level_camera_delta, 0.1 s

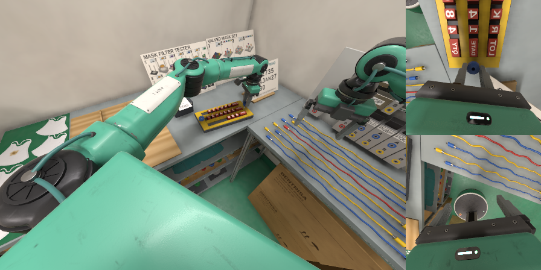R 372 329 292, 0 100 0, 87 0 -49, 110. L 249 491 639, -1 100 -1, -20 1 98, 30. Base. Head 29 51. Camera 560, 0 78 63, 100 0 0

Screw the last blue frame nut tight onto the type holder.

R500500500500500500500 L500505500500500500471 B500500500
